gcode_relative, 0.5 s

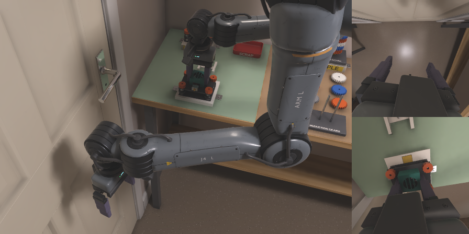R 352 -127 66, 0 0 -100, -98 -19 0, 48. L 330 379 70, 0 0 -100, 0 -100 0, 94. Base. Camera -23 729 852, 33 -61 -72, -88 -47 0

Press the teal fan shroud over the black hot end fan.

T1 G91 G1 X0.2 Y0.0 Z13.0 A0.0 B0.0 C0.0 S36.9
